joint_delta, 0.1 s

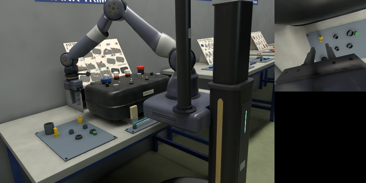R joints -37 55 68 0 57 124, 501 327 123, 0 0 -100, -100 -6 0, 37. Torso joints 495. Base. Camera -521 791 447, 73 -64 -26, -67 -74 -7

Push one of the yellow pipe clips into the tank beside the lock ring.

R499524500500477592500 B500500500
